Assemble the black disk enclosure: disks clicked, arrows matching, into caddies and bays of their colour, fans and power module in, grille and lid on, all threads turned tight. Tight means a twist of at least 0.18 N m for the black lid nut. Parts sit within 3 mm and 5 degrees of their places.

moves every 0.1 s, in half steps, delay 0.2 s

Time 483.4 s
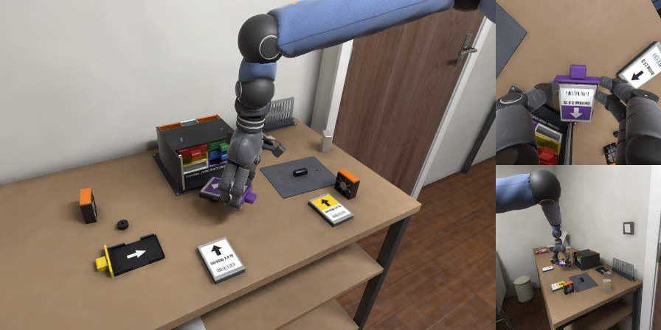C534 R504629410492600503443498418066t500455676i515545678m485541678e610510428

R523500529501566502500e518500501
R515504521502546501500e506482500
R507512512502526501500e494490498
R496510514502512501500e492502500
R491508518e492508500
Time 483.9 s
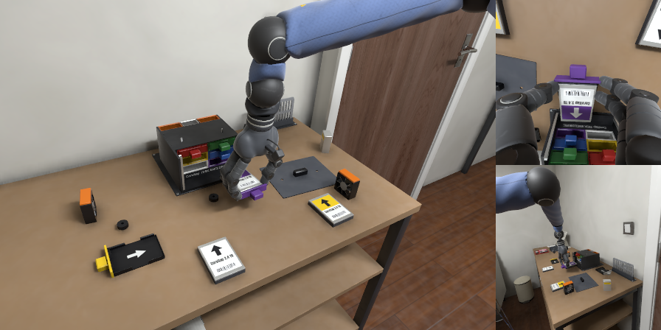C534 R508631417494600507414498449066t500455676i515545678m485541678e613509428

Re498504499
R498498501
hold
hold
hold
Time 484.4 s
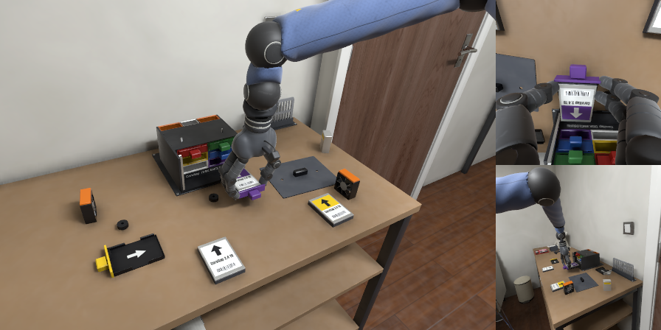C534 R507633419494600507414498450066t500455676i515545678m485541677e612509428

hold
R493496504502502499500
R486496515
R473496530502504499500
R465498545504504499500
R467498547
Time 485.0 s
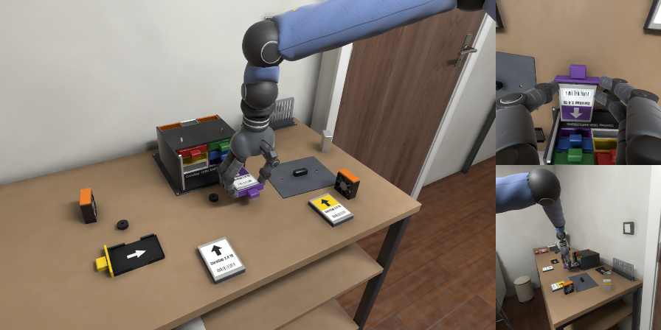C534 R505633422495600508413499451066t500455676i515545678m485541678e609510428

R472496542502500499500
R477494539e478498496
R478494537
R482496530
R486496521
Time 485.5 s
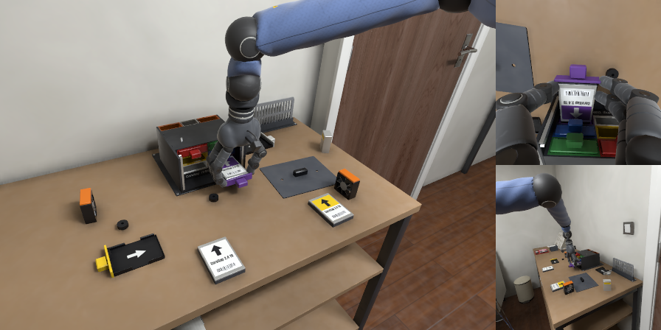C534 R497633435496599509412501452066t500455676i515545678m485541677e602510427

hold
R498496501
hold
hold
Rt500528493i500475495m500481496
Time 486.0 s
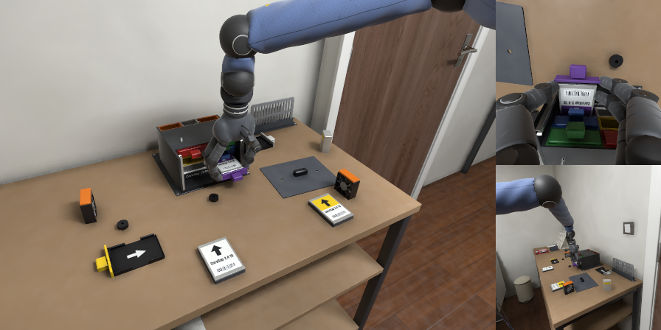C534 R495633438496599510412501452066t500455676i515545678m485541677e600510426

Rt500510499i500491499m500493499
Rt500499500i500501500m500501500
Rt500498500i500502500m500502500
Rt500497500i500503500m500503500
Rt500497500i500504500m500504500
Rt500492500i500508500m500511500
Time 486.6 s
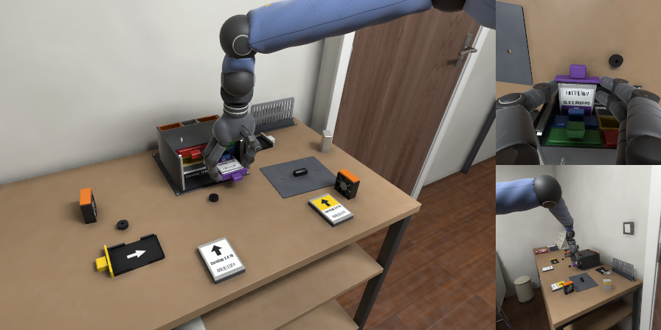C534 R495633438496599510412501452072t500452676i515548678m485544678e600510427

Ri500506500
hold
hold
R501498496
R506498485498500499500
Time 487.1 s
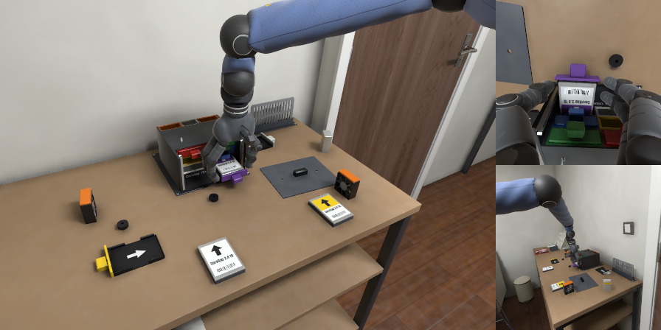C534 R495633438496599510412501452088t500444676i515554678m485554678e600510427

R515498469496500499500
R528498448495500497500
R539500430493500496500e522500504
R542502437493500496500
R542502457493500496500
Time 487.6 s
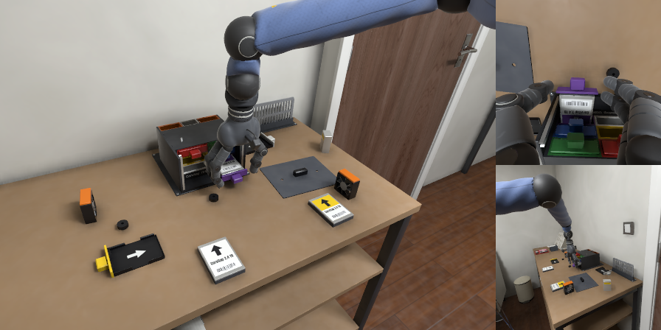C534 R500633428497600506412501452088t500444676i515554678m485554678e604510427

R551508489493498496500
R556510515
R552510530496498499500
R535504532
R510500534501498502500
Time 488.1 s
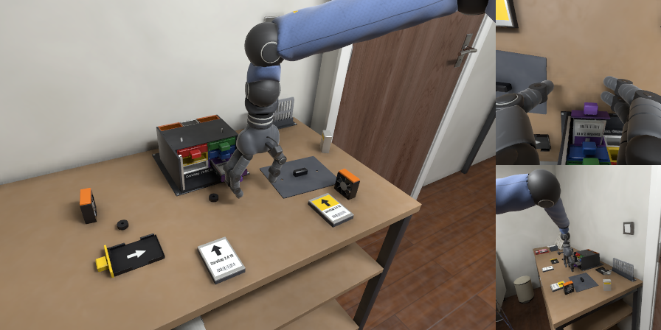C534 R514636427499600502413500451088t500444676i515554678m485554678e616512429

R487496534507498504500e500498500
R474494545512500507500e490498499
R467494555520502510500e492500500
R469498554520502510500m500500501e494508500
R471498548518500511500e498504499
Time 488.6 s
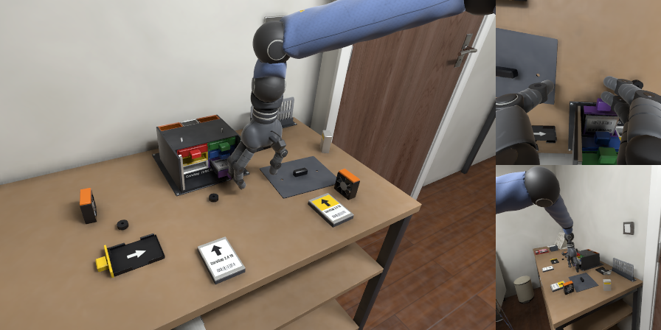C534 R511636438495599509413500450088t500444676i515554678m485554678e617511429

R475496539511500507500e492506500
R480496528e490506499
R484496521
R487498517
R489496518
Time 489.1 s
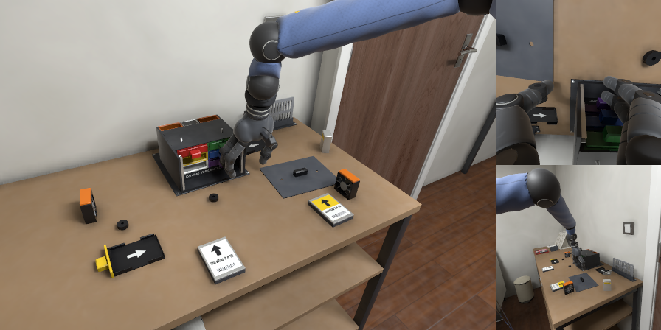C534 R505636448490598516414500449088t500444676i515554678m485554678e615511428

hold
hold
Rm500501500
hold
hold
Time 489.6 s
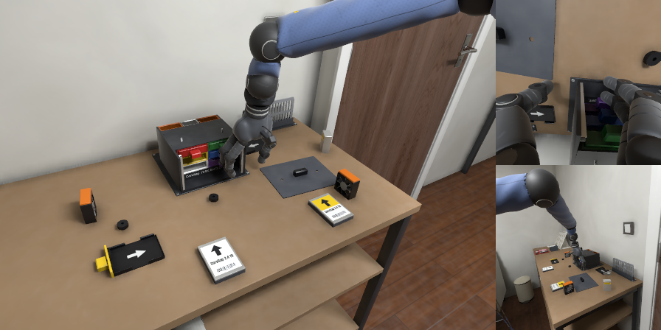C534 R505636448490598516416500446088t500444676i515554678m485554678e614512428

R501496498t500498501i500503500m500505501
R509494482
R523486454t500498500m500505500
R532478428i500501500e527490501
R520476410498504499500m500500499e515484500
R500480401495502497500m500498500e488490499
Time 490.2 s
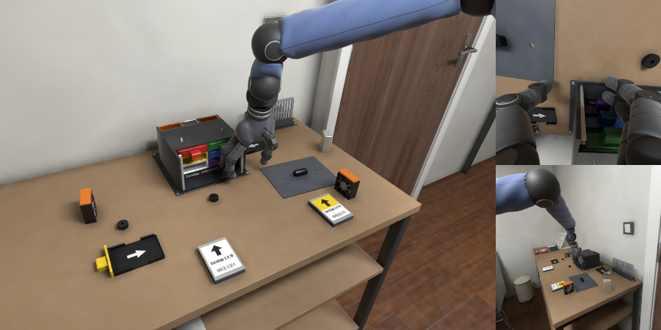C534 R508635443490598517414500449094t500442677i515557678m485558678e619510429

R480490395493502496500e461502498
R470494395491502495500e449506497
R467496390489502495500e443504495
R467494390491502495500
R469494390491500495500
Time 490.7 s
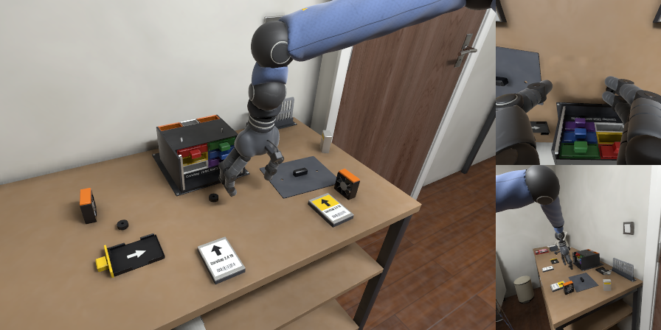C534 R506632417492599512413499451093t500442676i515557678m485557678e610509428

R469494390491500495500
R469496392491502495500e429484485
R467496392490502497500e425468480
R468494394490500497500e434484482
R471494401490500497500e444502485
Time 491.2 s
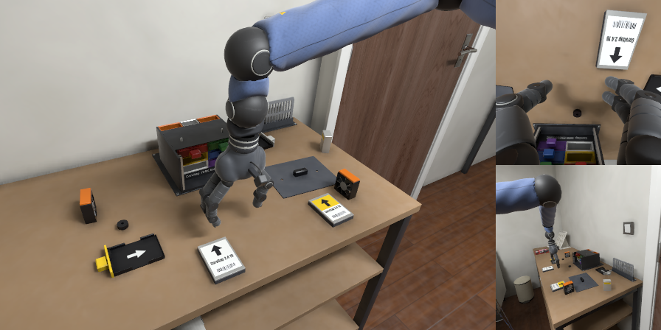C534 R498631389496600505412498452093t500442676i515557678m485557678e592506424

R479496424492500498500
R486498451494500498500
R494498476
hold
R499496496
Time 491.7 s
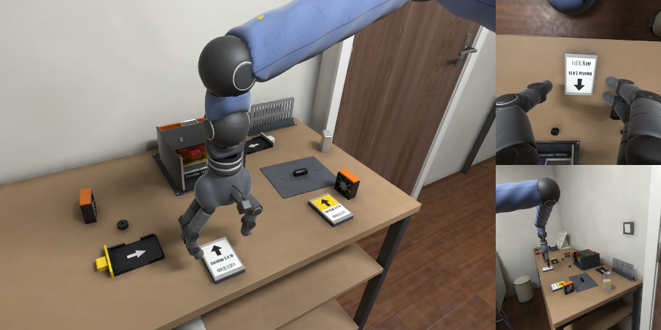C534 R492630369497600499412497453093t500442676i515557678m485557678e581506421

hold
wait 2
R499508498t500505500i500496500m500495500
R501522498
R501540498501500498500i500496500m500495500
R500550500t500505500i500495500m500495500
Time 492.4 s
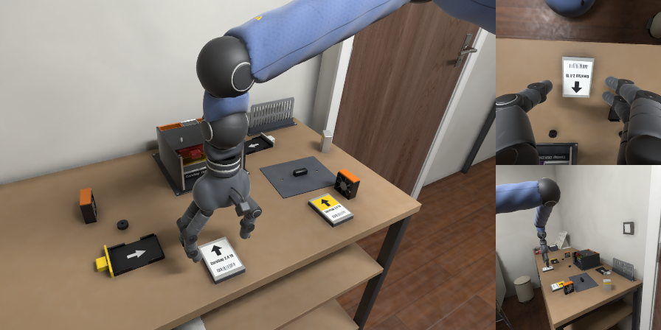C534 R492632369497600499412497453089t500444676i515555678m485555678e581508421

R501546498t500505500i500495500m500495500
R501530498t500505500i500495500m500495500
R501512496t500505500i500495500m500495500
R501502498t500505500i500495500m500495500
Rt500505500i500495500m500495500
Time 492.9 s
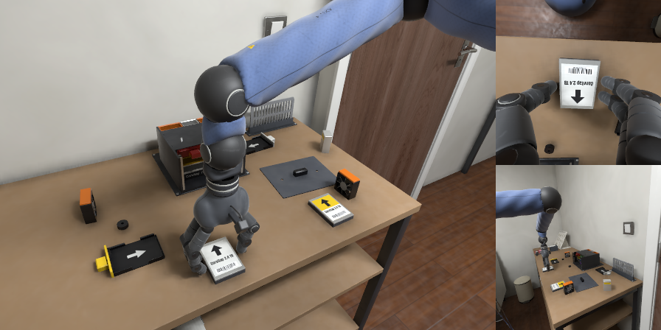C534 R492642369498600499412498453075t500451676i515549678m485548678e579515421

Rt500505500i500495500m500495500
Rt500500501i500495500m500501500
Rt500513498i500490499m500490499
R499498498t500528493i500480496m500479496
Rt500539487i500471493m500470493
hold
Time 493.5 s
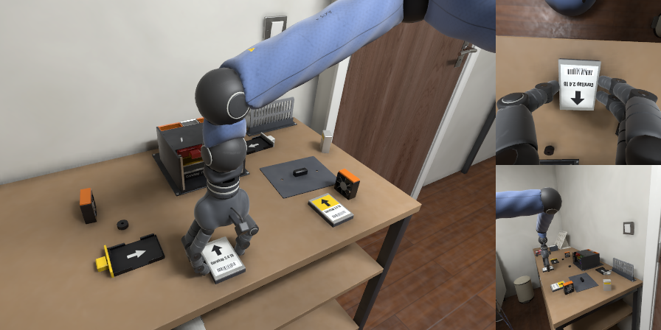C534 R492642369498600499412498453064t500457676i515543678m485543678e579515421

Rt500538487i500469492m500469492
R499494498
R499480498e504484501
R499458498e504470499
R499426496e511450499
R501402496e517438498
R500386500e521430497
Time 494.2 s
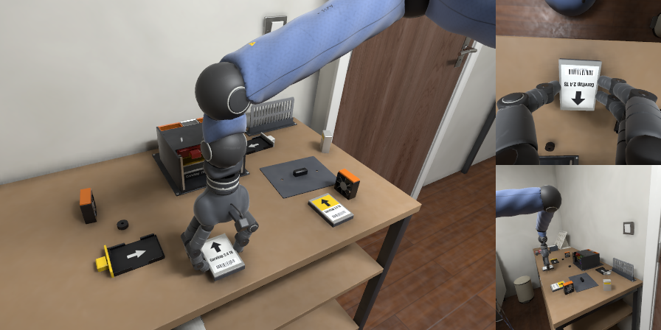C534 R492635369498600499412498453063t500458676i515543678m485543678e580509421

R499386502500498500500e522424494
R502402517500492500500e526408488
R505424536501484498500e530410487
R511450567501474498500e542442497
R513474590500466500500e554478508
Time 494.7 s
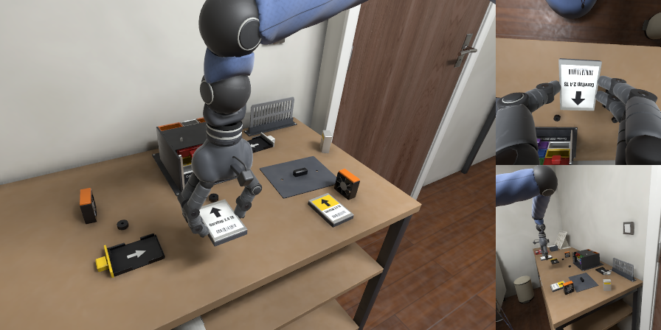C534 R493609373498600499415497447063t500458676i515543678m485543678e586487419

R517490608500460500500e553490510
R518496610501458498500e545492508
R516496610500458500500e538492506
R517494608502458501500e532492504
R517496608502458501500e526492503
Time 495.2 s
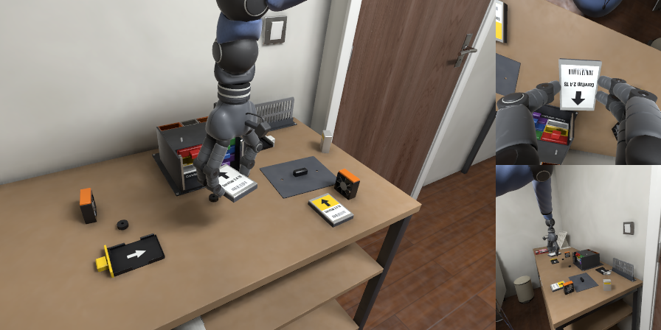C534 R497606397499600497435497424063t500458676i515543678m485543678e599482421

R518496610502456501500e522502504
R518496612504456501500e517512507
R518496610504458501500e509510505
R518496610502458499500e500502500
R517496608502458499500e490498497
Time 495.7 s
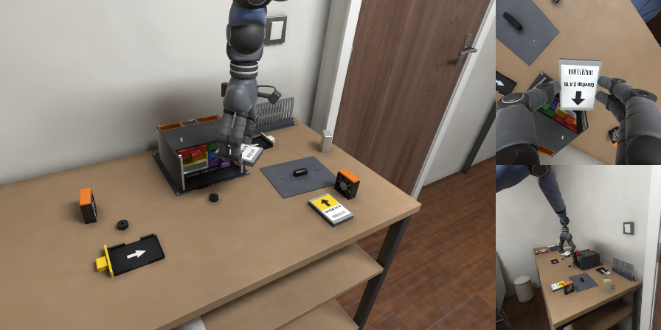C534 R501606427499600497470497405063t500458676i515543678m485543678e605482422

R516496610504458501500e485494496
R516494610504458501500
R518494610502456501500
R518496610502456499500e469520500
R516496610504458499500e467538506
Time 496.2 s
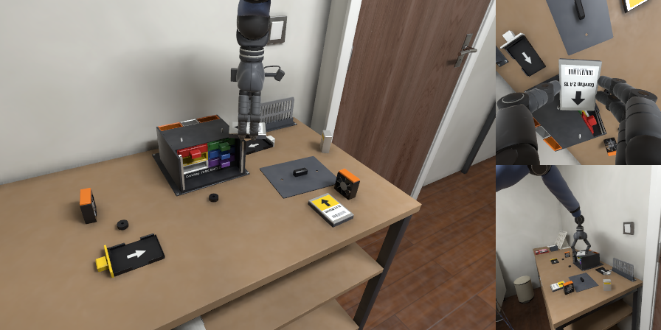C534 R507606460500600496512496401063t500458676i515543678m485543678e601480420

R517498608504458501500e463544507
R515508599502460501500
R514520587502466501500e448548501
R509544560504476499500e461566506
R505572535504486499500
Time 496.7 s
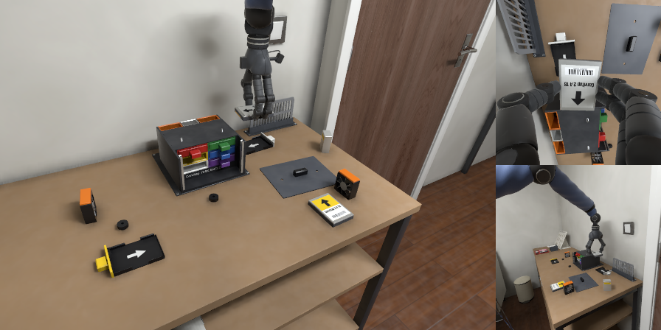C534 R511608488501600497547497412063t500458676i515543678m485543678e592489421

R503594511e478590513
R500598500502498501500e487590511
R499578496e488574507
R499550496
R499518496
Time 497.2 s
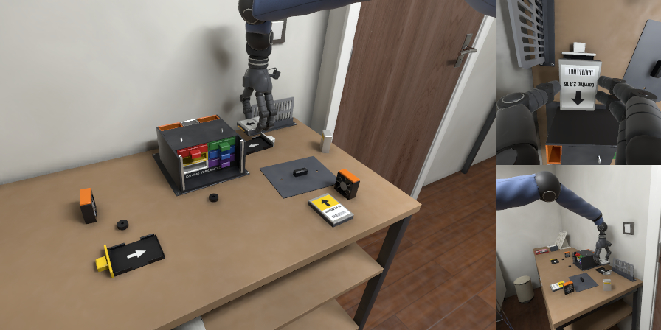C534 R512631493501600497553497415063t500458676i515543678m485543678e589507424

hold
hold
hold
hold
R499506498
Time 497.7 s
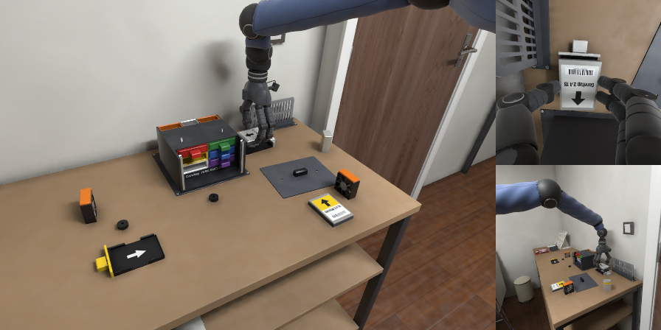C534 R512634493501600498553498415063t500458676i515543678m485543678e589509424

R497516497498500499500
R499526498
R498530499498500499500
R499528498
R499520496
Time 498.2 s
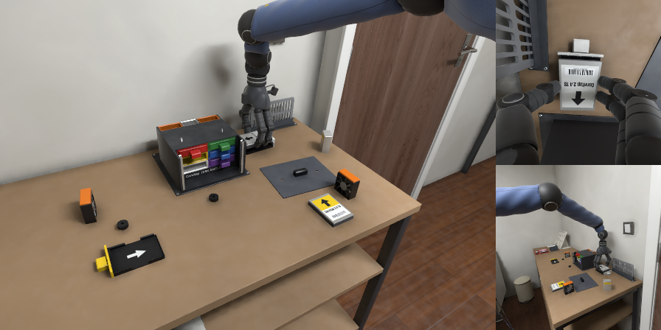C534 R512640493501600497553496415063t500458676i515543678m485543678e586514424

R501516496
R501522496
R501528496
R501534496
R501534496
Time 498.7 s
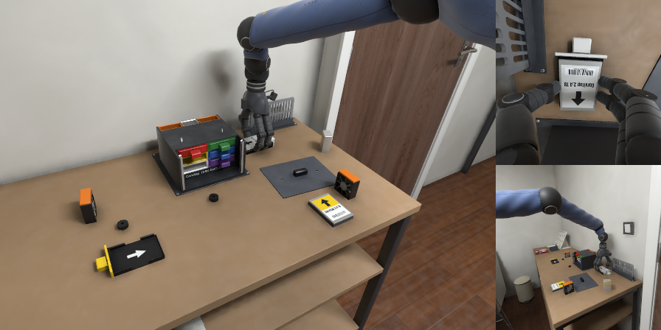C534 R511642494501600496553496415063t500458675i515543678m485544678e584516423

hold
hold
R502520494
R502510494
R502496494
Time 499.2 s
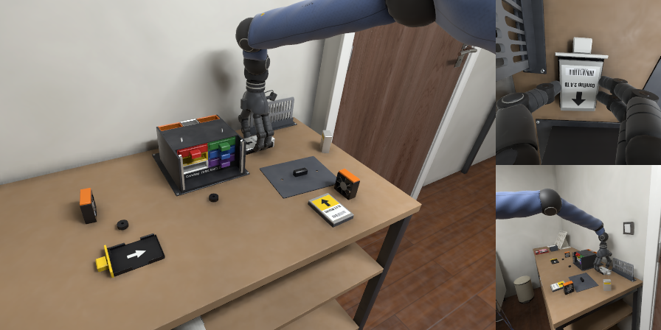C534 R511642494502600496553496415063t500459675i515544677m485544677e582517423

R502486492
R507484481
R514484471
R514492473
R508502486
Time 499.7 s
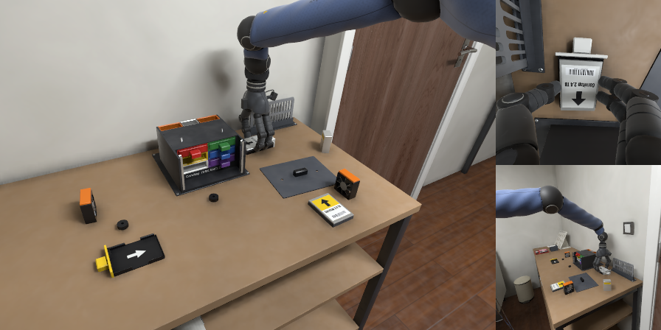C534 R512641491502600497553496415063t500459675i515544678m485544678e589514424

hold
R499500498
hold
hold
hold
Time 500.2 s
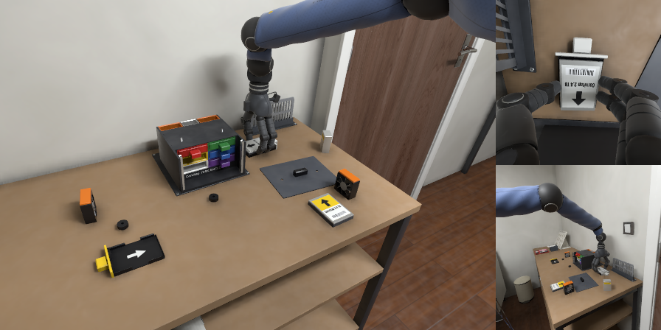C534 R513642489501600496553496415063t500459675i515544678m485544678e591514425

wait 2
R499496496502500501500t500519496i500484498m500484498
R499494496504500501500t500499500i500499500m500499500
Rt500499500i500501500m500501500
R502494499t500498500i500503500m500503500
R511496505t500498500i500504500m500504500
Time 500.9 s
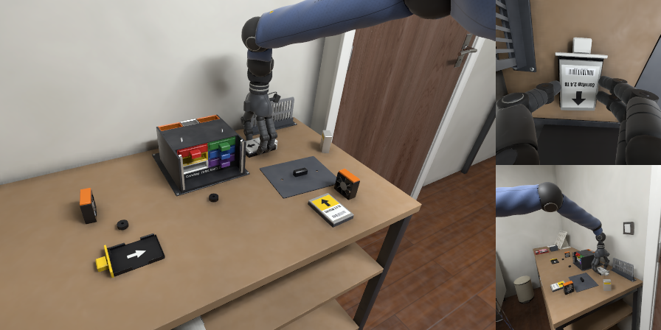C534 R513642489501600498553498415067t500456676i515545678m485545678e592513425

R522496510t500491500i500508500m500508500
R537498516t500490500
R542500522t500492501i500504500m500504500
R533504517
R519508507
